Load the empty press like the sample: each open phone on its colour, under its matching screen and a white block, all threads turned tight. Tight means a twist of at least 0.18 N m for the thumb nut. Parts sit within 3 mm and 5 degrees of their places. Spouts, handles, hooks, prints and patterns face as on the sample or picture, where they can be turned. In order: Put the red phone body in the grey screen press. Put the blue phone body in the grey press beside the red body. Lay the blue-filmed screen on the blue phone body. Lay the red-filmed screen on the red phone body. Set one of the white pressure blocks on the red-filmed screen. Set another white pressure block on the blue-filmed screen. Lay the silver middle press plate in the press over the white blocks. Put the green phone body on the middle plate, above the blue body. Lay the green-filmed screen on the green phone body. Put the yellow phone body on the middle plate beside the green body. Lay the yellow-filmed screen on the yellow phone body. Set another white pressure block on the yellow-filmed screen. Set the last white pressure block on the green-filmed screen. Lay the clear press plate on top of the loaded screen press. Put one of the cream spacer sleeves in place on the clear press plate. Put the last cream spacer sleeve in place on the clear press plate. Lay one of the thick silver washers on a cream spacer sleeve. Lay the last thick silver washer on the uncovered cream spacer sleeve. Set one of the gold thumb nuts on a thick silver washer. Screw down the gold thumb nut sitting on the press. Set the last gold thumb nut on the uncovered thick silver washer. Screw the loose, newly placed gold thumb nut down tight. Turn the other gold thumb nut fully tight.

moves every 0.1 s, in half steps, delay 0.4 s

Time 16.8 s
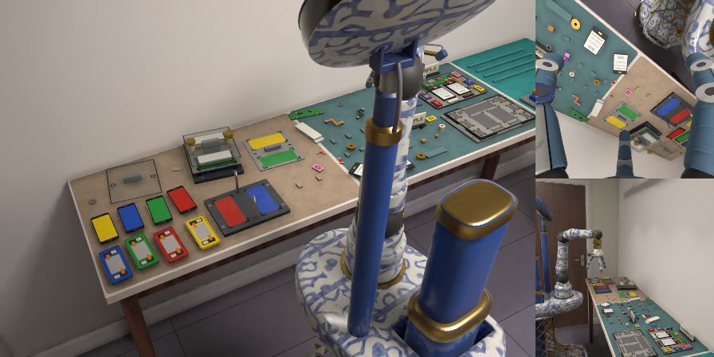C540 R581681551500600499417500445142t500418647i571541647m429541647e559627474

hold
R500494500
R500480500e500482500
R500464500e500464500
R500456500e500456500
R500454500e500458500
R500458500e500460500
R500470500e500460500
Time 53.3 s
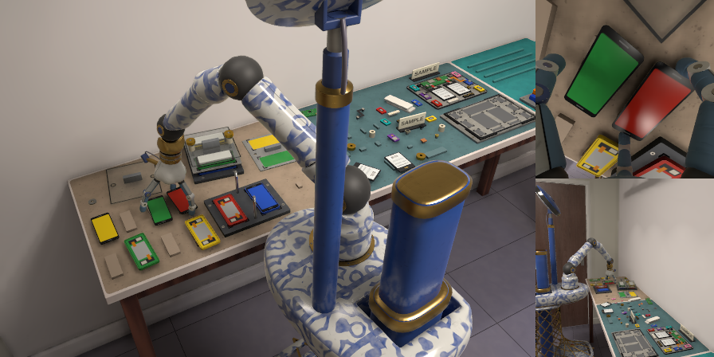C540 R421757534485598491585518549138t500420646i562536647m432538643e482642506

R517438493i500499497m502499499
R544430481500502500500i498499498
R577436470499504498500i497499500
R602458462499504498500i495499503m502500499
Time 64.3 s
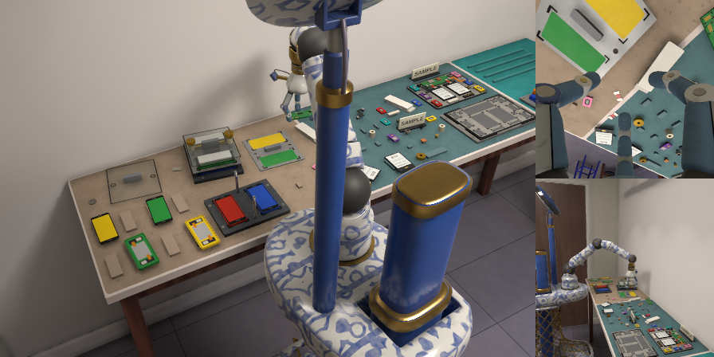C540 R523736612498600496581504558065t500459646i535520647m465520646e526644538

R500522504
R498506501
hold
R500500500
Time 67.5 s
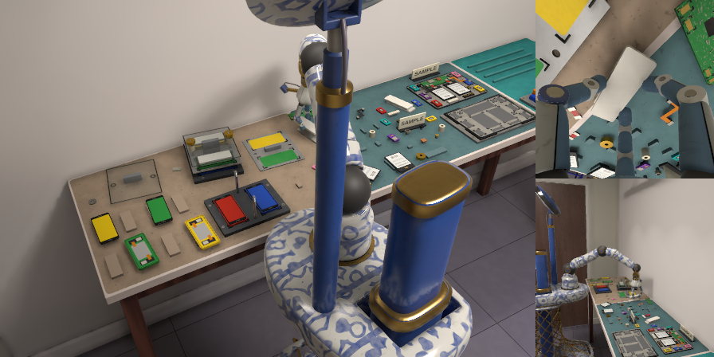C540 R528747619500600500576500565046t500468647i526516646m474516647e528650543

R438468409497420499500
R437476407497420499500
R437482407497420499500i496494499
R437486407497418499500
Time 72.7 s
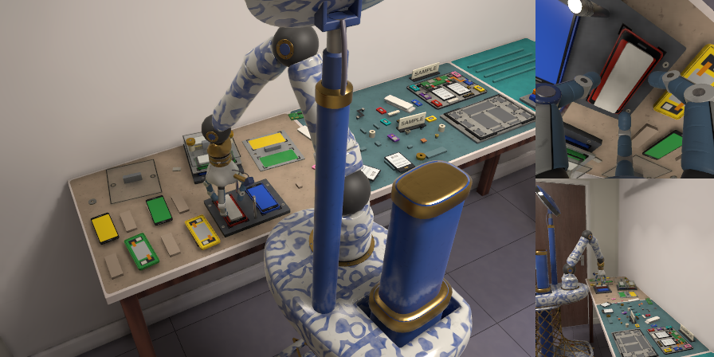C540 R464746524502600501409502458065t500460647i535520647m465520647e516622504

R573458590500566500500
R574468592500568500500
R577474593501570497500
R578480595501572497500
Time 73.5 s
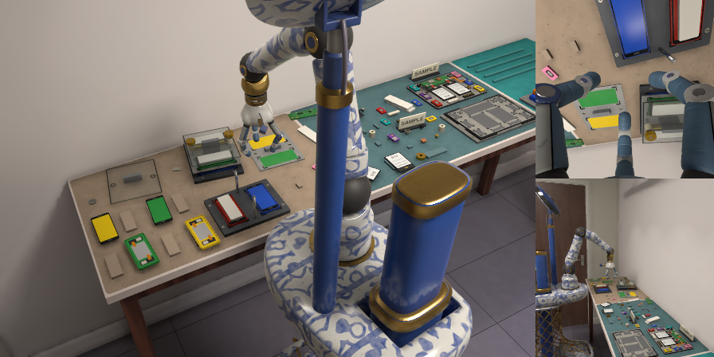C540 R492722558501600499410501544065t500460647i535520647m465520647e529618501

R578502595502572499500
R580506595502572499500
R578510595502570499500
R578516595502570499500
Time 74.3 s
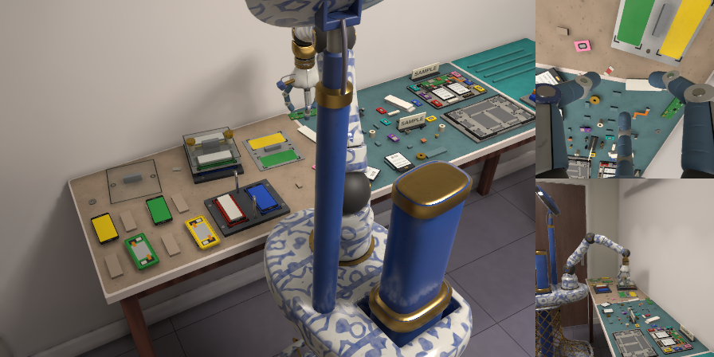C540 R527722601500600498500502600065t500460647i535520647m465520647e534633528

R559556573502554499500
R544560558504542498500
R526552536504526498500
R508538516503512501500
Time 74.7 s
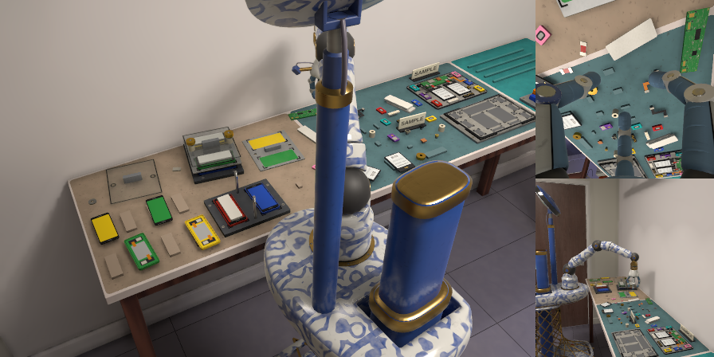C540 R543728621499600498551502586065t500460647i535520647m465520647e539651544

R503520505
hold
R498500501
hold
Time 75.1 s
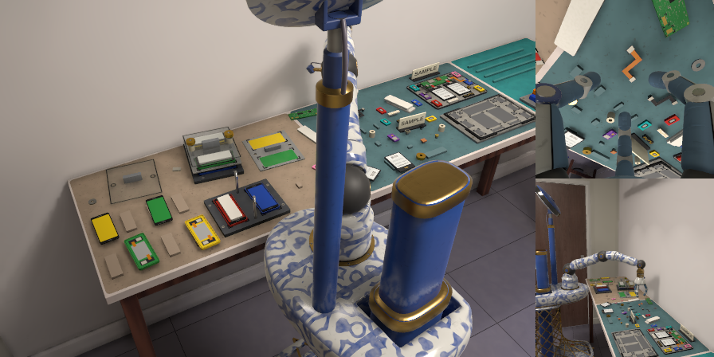C540 R552740631500600499572501569065t500460647i535520647m465520647e542666552

hold
B499496500
B499489500
B498481500
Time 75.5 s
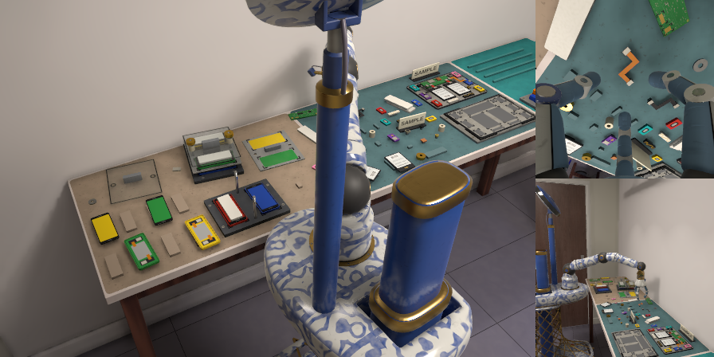C540 R552742632500600500573501569065t500460647i535520647m465520647e542667552

B497474499
B496468499
B495463500
B495459500
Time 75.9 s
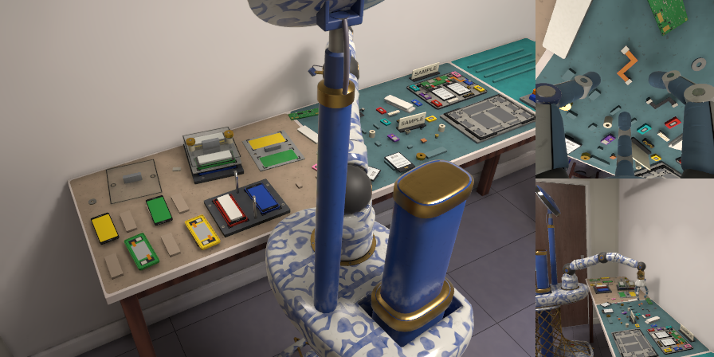C540 R554741633500600500573500569065t500460647i535520647m465520647e546667554

B495454499
B494452499
B494451499
B494452499
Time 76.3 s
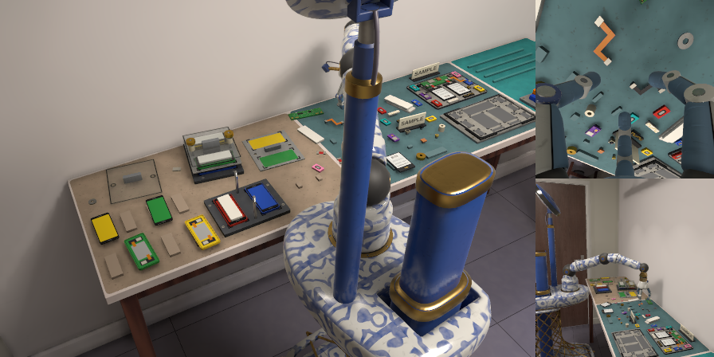C540 R568742640500600500573500569065t500460647i535520647m465520647e561667561

B494452500
B495454500
B495459499
B495464499
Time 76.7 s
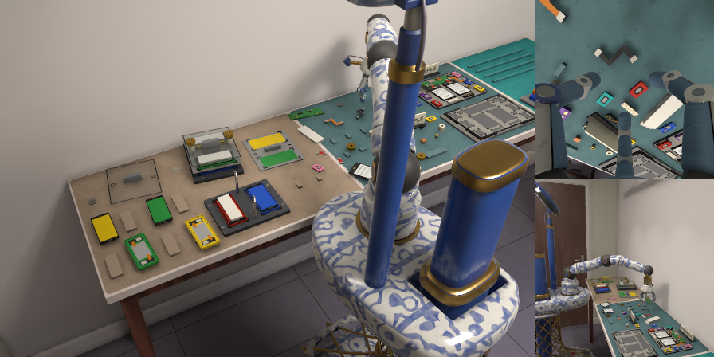C540 R588741649500600500573500568065t500460647i535520647m465520647e581667571

B496469500
B497475500
B498482500
B499490500
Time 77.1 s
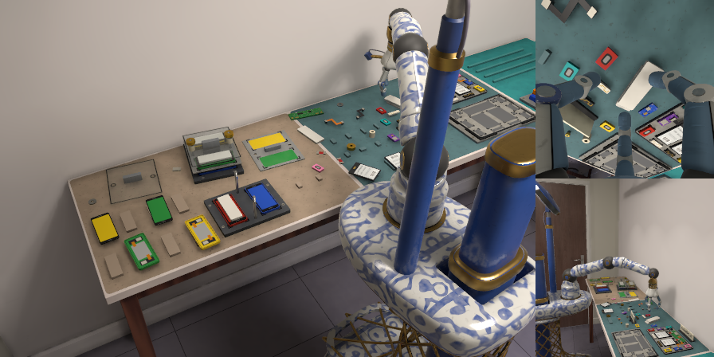C540 R606742658500600500573501568065t500460647i535520647m465520647e598667579

hold
hold
hold
hold
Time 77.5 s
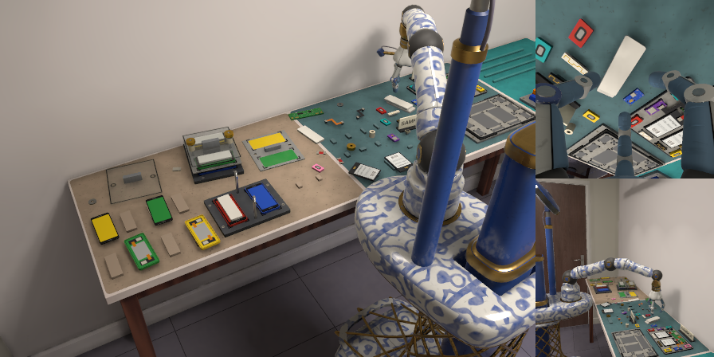C540 R615742662500600500573501568065t500460647i535520647m465520647e605667583

hold
hold
R497516499
R496534497
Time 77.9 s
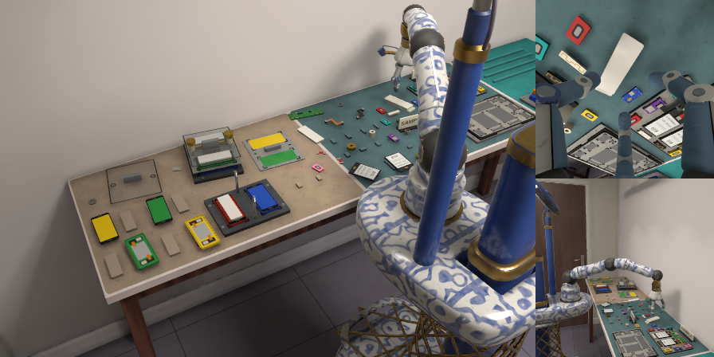C540 R615742662500600500573500568065t500460647i535520647m465520647e605667583

R494556497
R492568498
R494556497
R497534499
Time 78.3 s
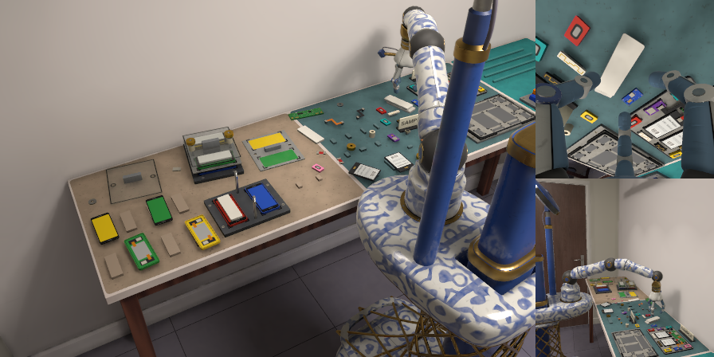C540 R615745662500600500573501568065t500460647i535520647m465520647e605667583

R499514498
hold
hold
hold
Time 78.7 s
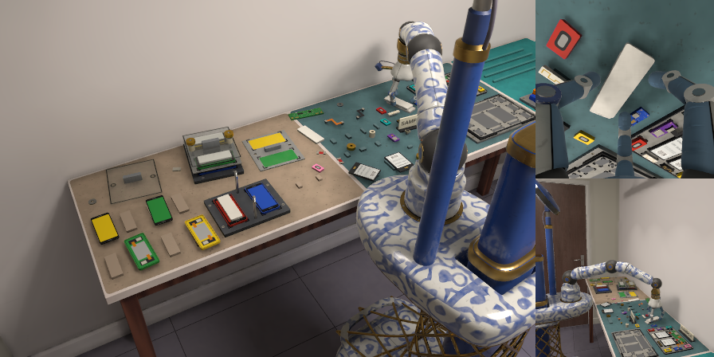C540 R614757661500600499573501568065t500460647i535520647m465520647e604671584

hold
Rt500505500i494497500m505497500
Rt500511500i490494500m510494500
Rt500512500i489494500m511494500
Rt500502500i497498499m503498499
R500500500t500503499i494497498m505497498
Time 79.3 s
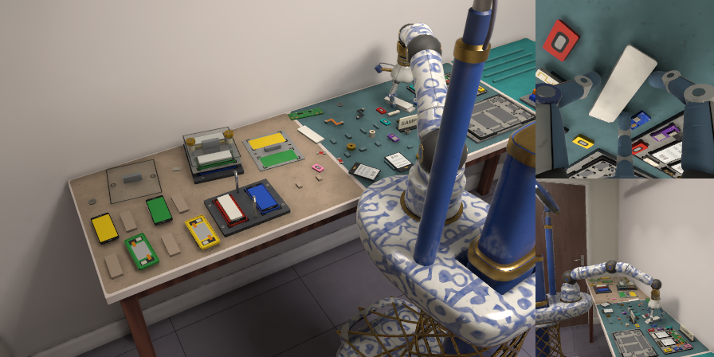C540 R614757661500600500573500568063t500460647i534520647m466520647e604671584

Rt500503498
R500496500t500507498i494496498m506496498
R500488500
R496474497t500505499i494496498m506496498
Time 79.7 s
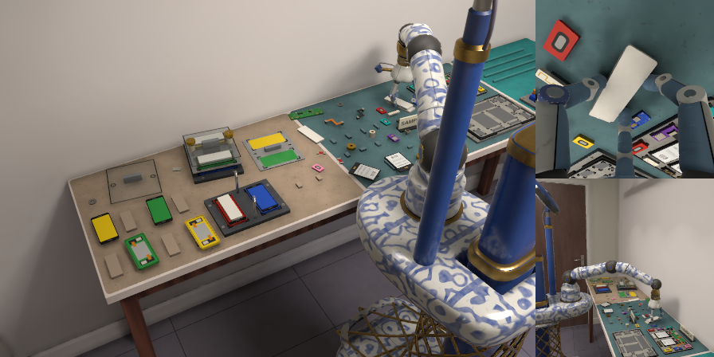C540 R614757661500600500573500568049t500467647i527516647m472516647e604671584

R491456491
R474442473
R450438449499504498500
R431442430499506498500
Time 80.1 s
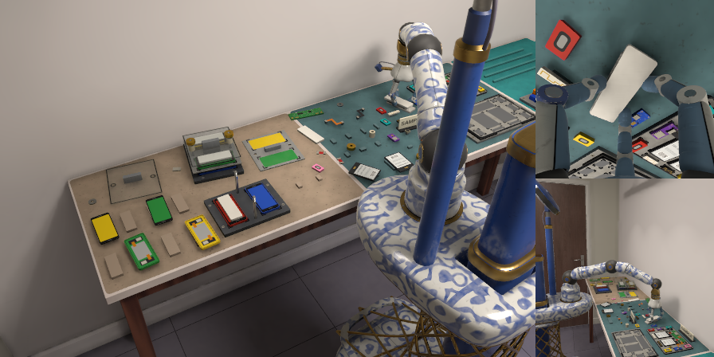C540 R613755661500600500573500568047t500468646i526516646m473516646e604670584

R421456420498506501500
R416466415498506501500
R415474414497506499500
R413478413497506499500
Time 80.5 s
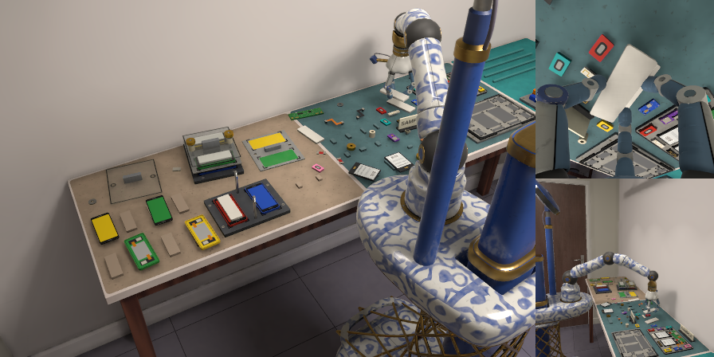C540 R603742651500600500575500567046t500467646i526516646m474516646e597652575

R413482413498506501500
R413486413498506501500
R413490413
R413492413498506501500
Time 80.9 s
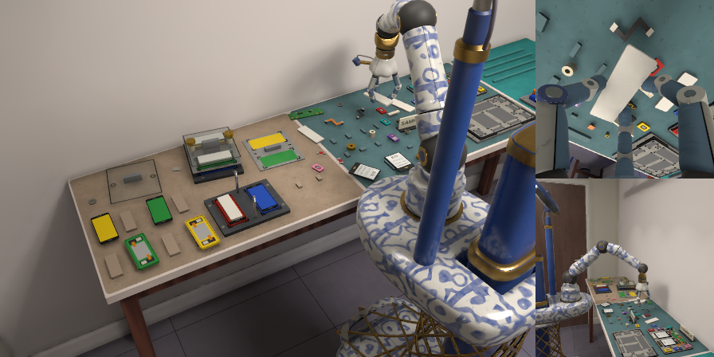C540 R585736632501600500578499563046t500467647i526516646m474516646e587636560

R413492413498506501500
R412494411497506499500
R412498411497506499500
R415500414498506501500
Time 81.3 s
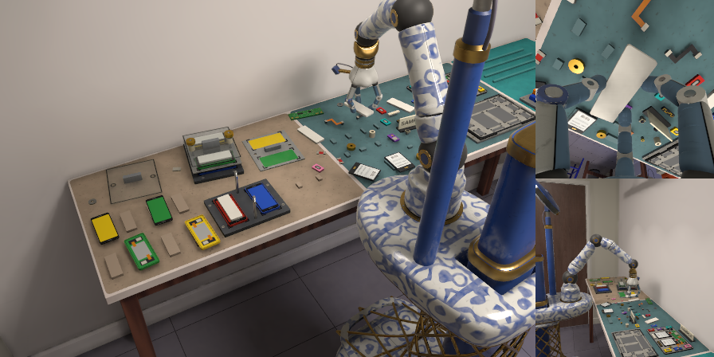C540 R565734613500600500580500560046t500467647i526516646m474516646e581627546

R414500412498506501500
R412502411498506501500
R413504413500506500500
R413508413500506500500
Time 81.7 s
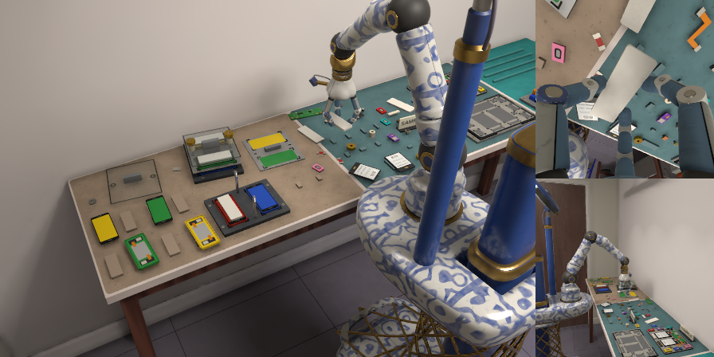C540 R546733593501600500583499556046t500467647i526516646m474516646e576622535

R415508414498506501500
R414510412499506503500
R414514410499504503500
R415518414498504501500
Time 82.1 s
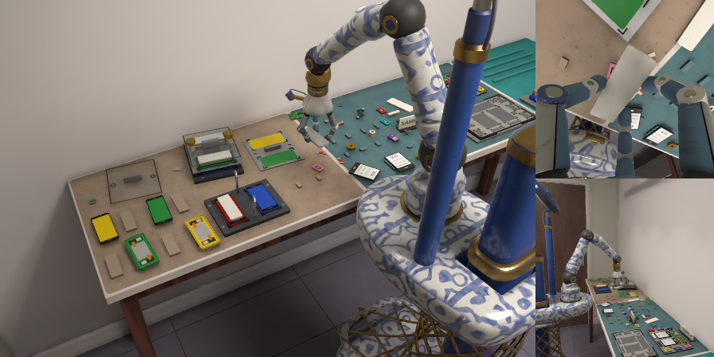C540 R527734574501600500585499552046t500467647i526516646m474516646e570622527

R414522415498506501500
R418528419498506501500e451524485
R428536425499504503500
R446538445501504502500
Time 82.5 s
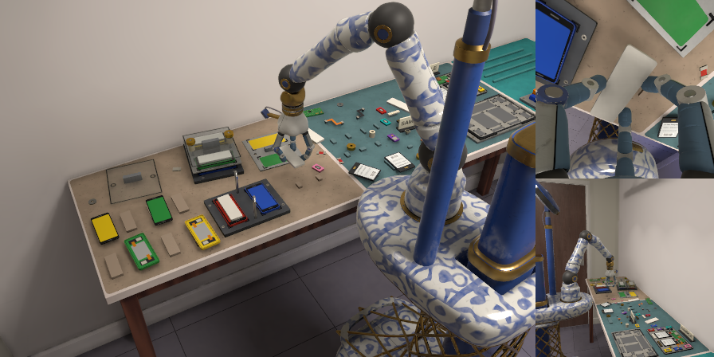C540 R508737554501600500587499549046t500467647i526516646m474516646e562624522

R471534470t500506499i496495499m504496499
R489522488
hold
R500502500498500501500
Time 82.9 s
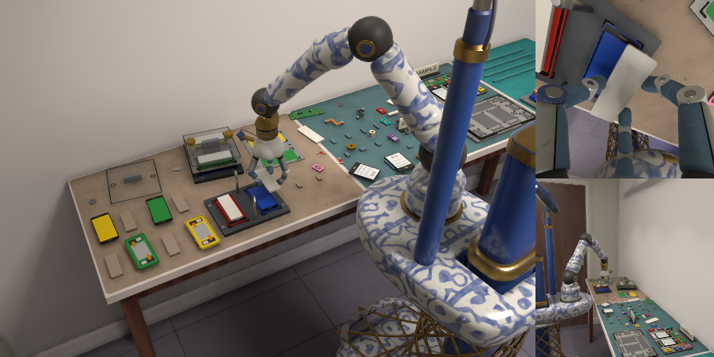C540 R492745538501600500589499545046t500467647i526516646m474516646e550630518

hold
hold
R504510500500500504500
R506520499501502506500i495496498m504495499
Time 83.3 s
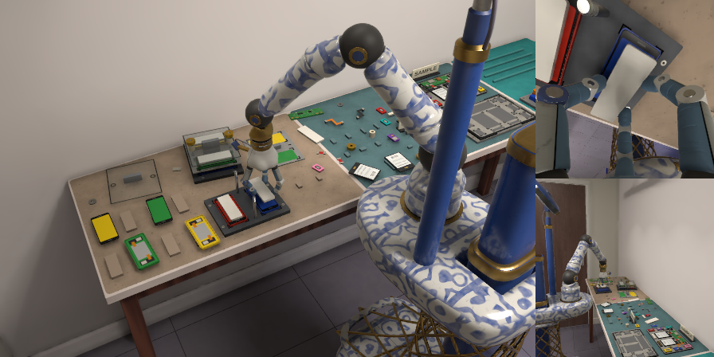C540 R491748536501600500589499545046t500467647i526515647m473516646e548632518

R504522500
R500520500
R500512500
hold
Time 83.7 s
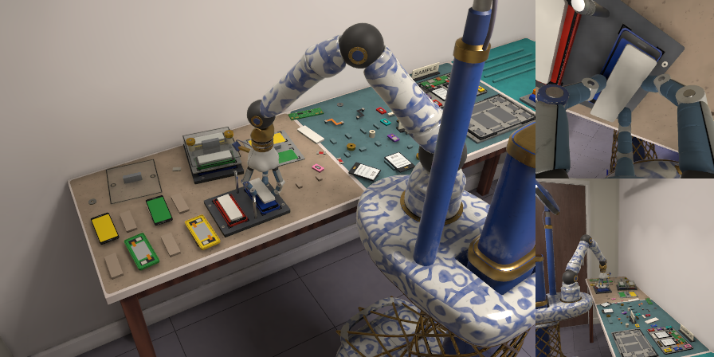C540 R491750536498600500590502544046t500467647i526515647m473515646e548632518

hold
Rt500503499i498498499m502498499
Rt500501500i500500501m500500501
Rt500499500i501500500m499501500
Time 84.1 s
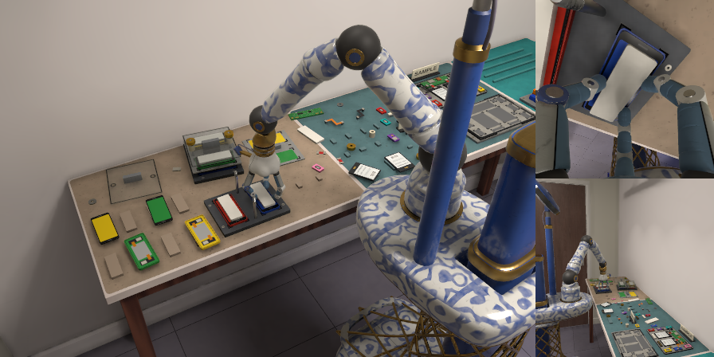C540 R491753536498600500590502544046t500467647i526515647m473515647e547633518

Rt500498500i501501500m498501500
Rt500498500i502501500m498501500
Rt500497500i503501500m497501500
Rt500497500i505502500m495503500
Rt500498500m494503500
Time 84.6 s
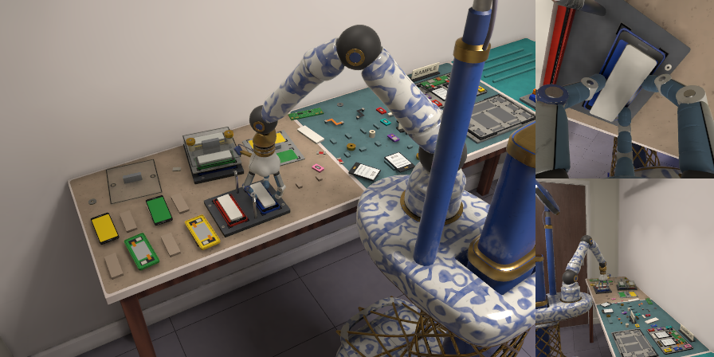C540 R491753536498600500590502544049t500465647i527516647m472516647e547633518

Rt500500499m495503499
hold
R500496500m499501500
R500490500m501500500
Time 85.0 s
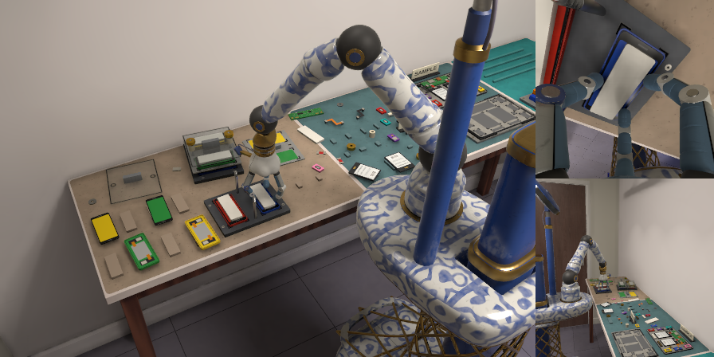C540 R491753536498600500590502544057t500462647i531518647m469518647e547633518

R500484500
R501480502m502499500
R501486502
R500494500
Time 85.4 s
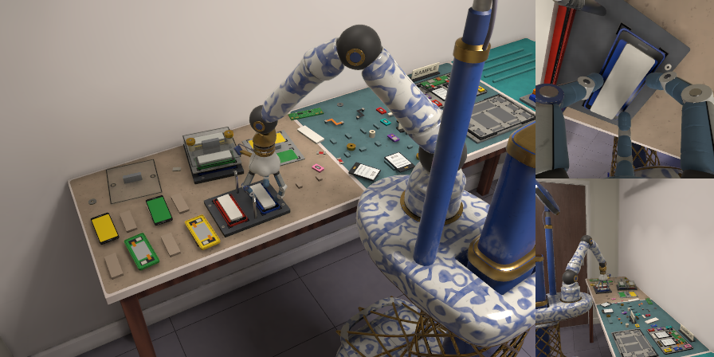C540 R491752536498600500590502544060t500463646i532518647m466519646e547633518

hold
hold
hold
R500486504500498500500t500505500i494497499m504498500
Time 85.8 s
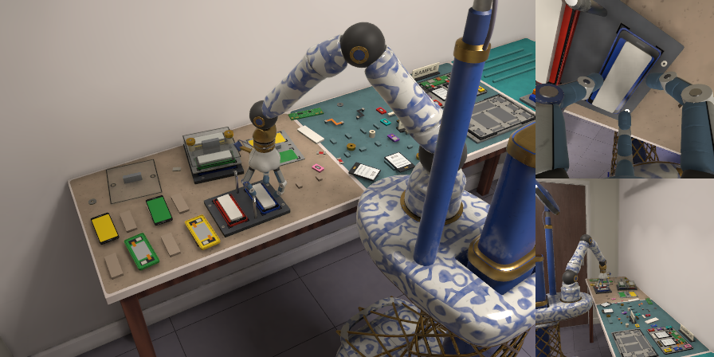C540 R491749537498600500590502544058t500463646i532518647m468519646e549631518

R501470511500492500500t500511500i490495499m509495500
R504456532500478500500t500503499i494497498m505497499
R505450556500462500500t500513496i482490493m517490494
R507454580499446498500t500502500i498499500m502499500
R509464597501434497500i500500502m501499502
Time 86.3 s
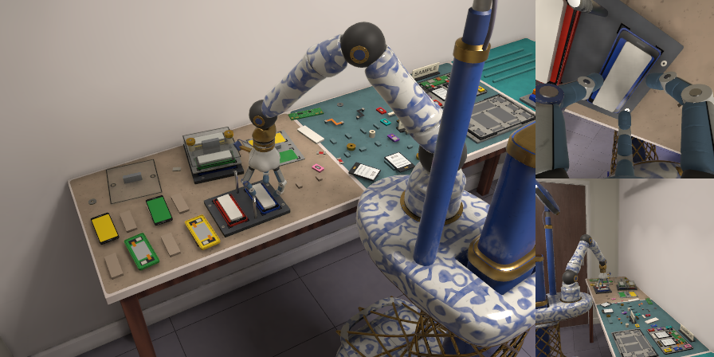C540 R491747537498600500589502545054t500465646i530517647m469518646e551630518

R509476606502428499500i504502503m497502502
R508486609500426500500t500511496i486492494m514492494
R510496608502426499500t500501501i501500501m500500501
R509504606502426499500t500505499i493496498m507496498
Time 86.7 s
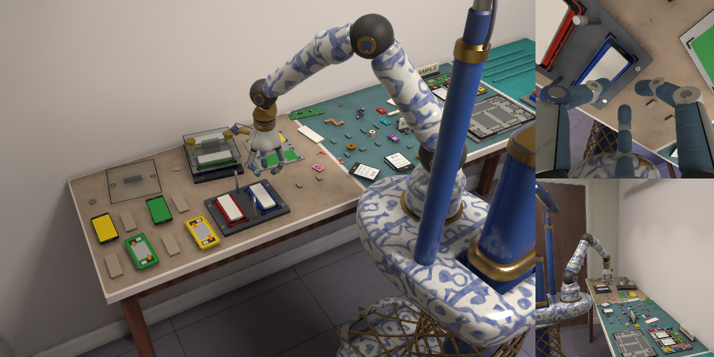C540 R492737551499600499570502572031t500475645i518511644m480512644e555629526

R509514606502426499500t500495502i508505503m493504503
R510528604502430499500t500497501
R508542587503440501500
R505550565501454502500
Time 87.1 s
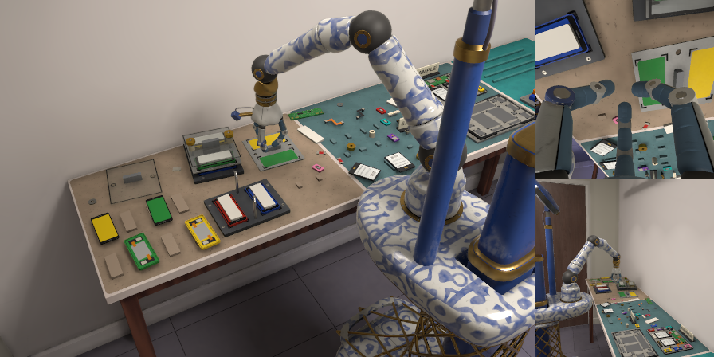C540 R494735575500600499520501598024t500478645i516509644m483510644e556635540

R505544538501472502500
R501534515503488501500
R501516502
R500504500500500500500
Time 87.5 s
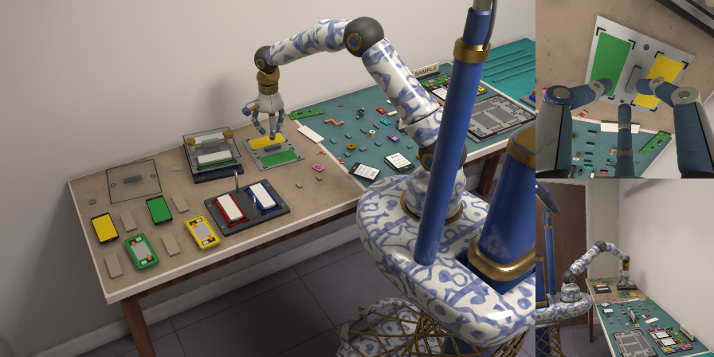C540 R496742596501600499471501596034t500475646i521513646m479512646e555646554

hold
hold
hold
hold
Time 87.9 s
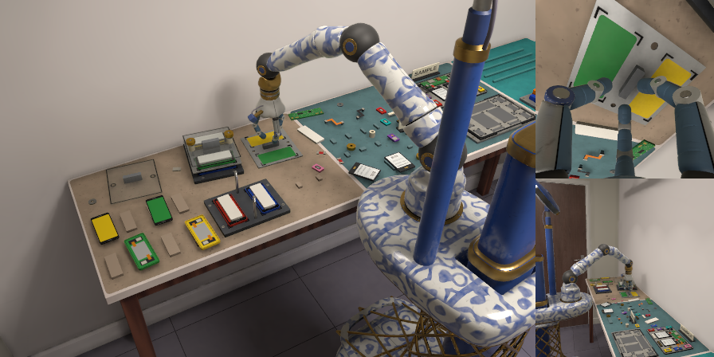C540 R497748599500600500463500593035t500474646i522513646m478513646e554649556

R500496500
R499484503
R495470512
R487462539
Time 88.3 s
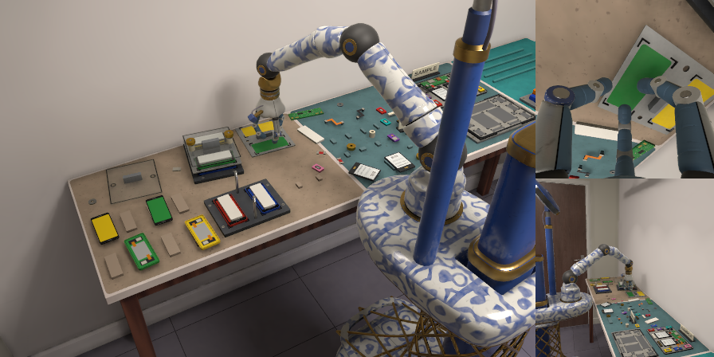C540 R497748599500600499463501593035t500474646i522513646m478513646e554649556

R476466565
R473498573502500499500
R475526568
R483538545
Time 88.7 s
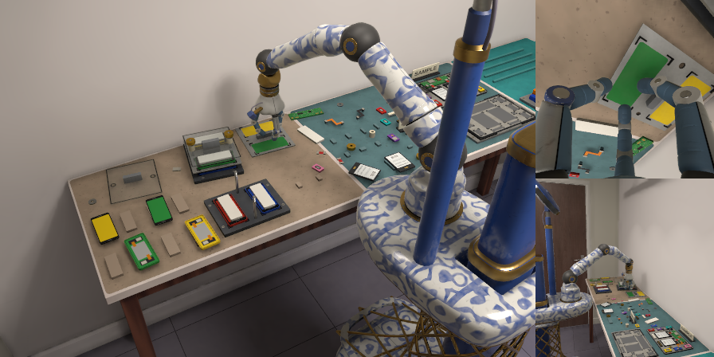C540 R496743602500600499463501593035t500474646i522513646m478513646e554650557

R492536520
R498520505
hold
R500502500
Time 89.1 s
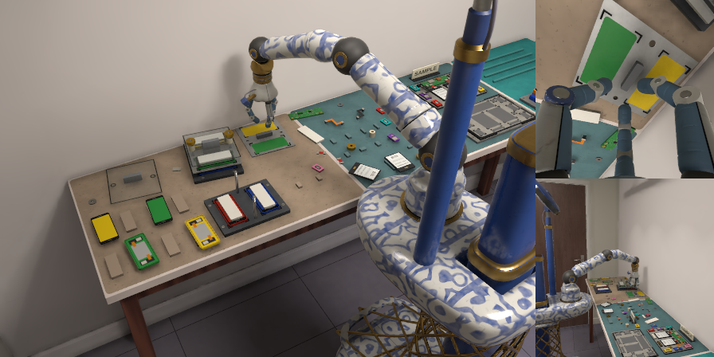C540 R490744616501600500463501593035t500474646i522513646m478513646e548667563

hold
hold
R502508499
R502520499
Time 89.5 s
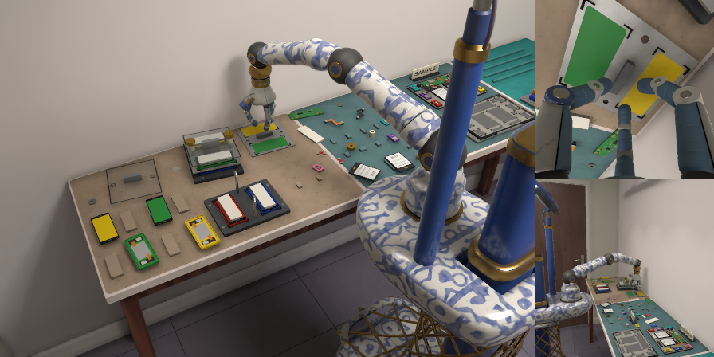C540 R490748618501600500463500593035t500474646i522513646m478513646e548669564

R500532500
R498540501498502501500
R500532500
R501520502
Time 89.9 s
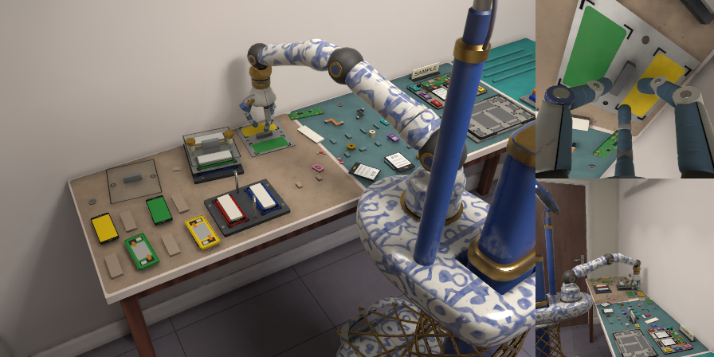C540 R490750618501600500463500593035t500474646i522513646m478513646e548669564

R500508500
hold
hold
hold
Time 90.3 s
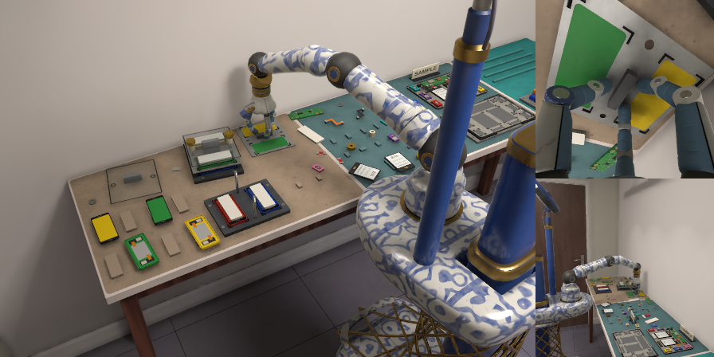C540 R490757618500600499464501593035t500474646i522513646m478513646e547673565

Rt500505500i497498500m504498500
Rt500511500i492495500m509495500
Rt500512500i491494500m509495500
Rt500505500i491494500m509495500
Rt500499500i501500500m504497500
Rt500501499i499499499
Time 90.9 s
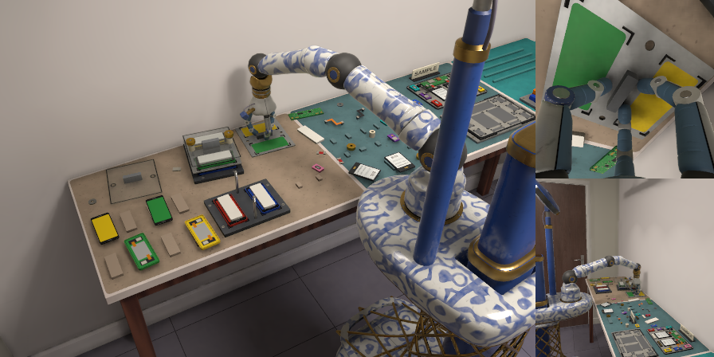C540 R489757618500600499464501593032t500477647i521512646m479512646e547673565

Rt500507497i495497497m504497497
Rt500511496i490494496m509495495
R500496500t500511496i489494495m510494494
R500488500i491494496
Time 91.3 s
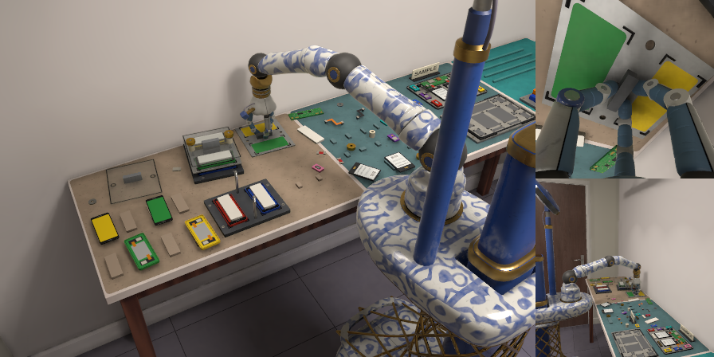C540 R490757618500600499464501593020t500481647i516509647m485509648e547673565

R502468499500498500500m509493495
R500444496i493494496
R496420480500490500500
R492402455500476500500
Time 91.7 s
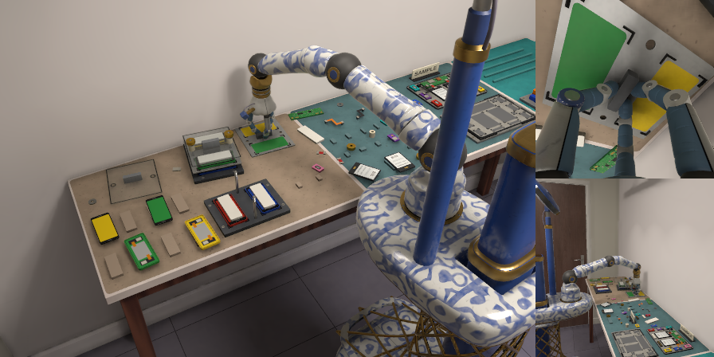C540 R489756618500600499464501593016t500483647i513509646m487509646e547672565

R489400429500462500500e522416465
R487416407500450500500
R484434393500440500500
R482448381499436498500
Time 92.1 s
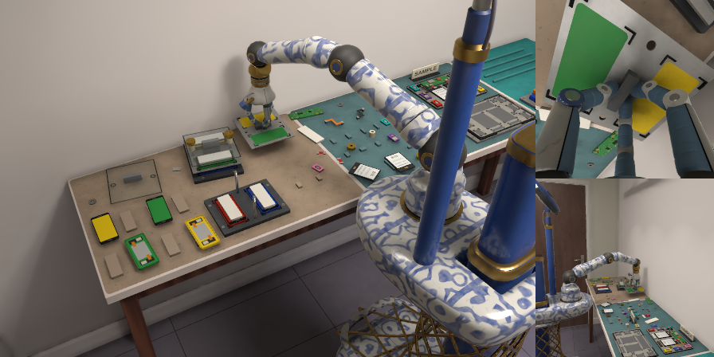C540 R488740613500600500455500589016t500483647i513509646m487509646e549661561

R479462375499434498500
R481474374499432498500
R480484373497432499500
R480492373497432499500
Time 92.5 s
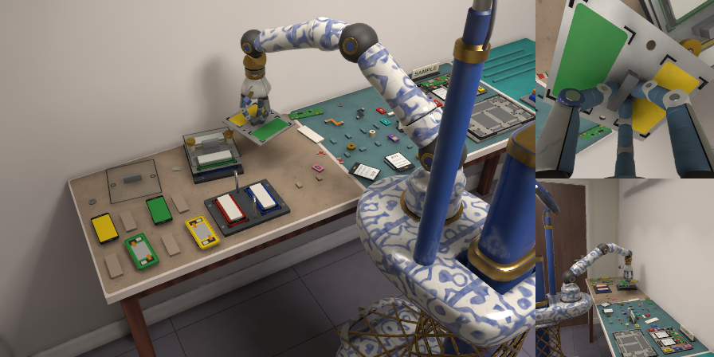C540 R485726590500600501422500562016t500483647i513509646m487509646e554644551

R481500374498432501500
R481506372498432501500
R482516378499436498500
R484526393499444498500
